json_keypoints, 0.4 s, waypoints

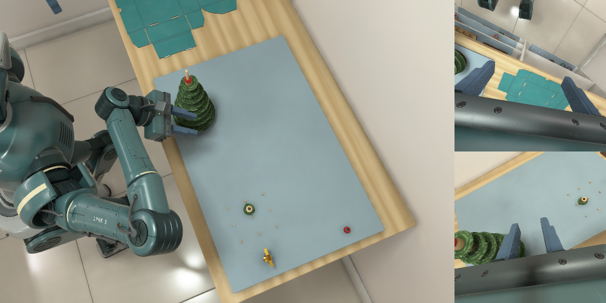R 408 -239 214, 66 -40 -64, -52 -85 -1, 34. L 287 209 345, 0 0 -100, 0 100 0, 110. Base. Camera 259 -613 1116, 19 27 -94, 82 -58 0
{"right": {"points": [329.2, -191.6, 291.4, 422.3, -215.9, 214.7, 393.8, -262.4, 214.2]}, "left": {"points": [287.2, 209.3, 465.1, 287.3, 274.1, 345.0, 287.3, 144.1, 345.1]}, "base": [0.0, 0.0, 0.000]}

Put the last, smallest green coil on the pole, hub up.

{"right": {"points": [349.0, -307.6, 208.5, 436.3, -347.3, 131.4, 400.3, -388.3, 131.0]}, "left": {"points": [287.4, 209.2, 464.9, 287.4, 274.1, 344.9, 287.5, 144.1, 345.0]}, "base": [-0.2, 0.1, 0.000]}
